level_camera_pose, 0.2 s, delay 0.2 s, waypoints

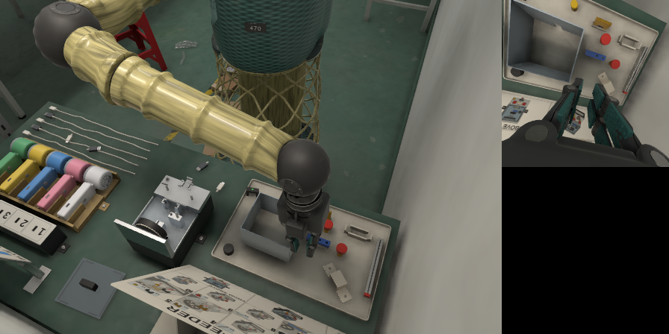R 82 677 330, 9 99 -4, 91 -10 -40, 20. Base. Camera 815, -3 79 61, 100 4 0
R520669332509599496591490460020 B500500500

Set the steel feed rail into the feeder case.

R548679327510599495591489460020 B500500501
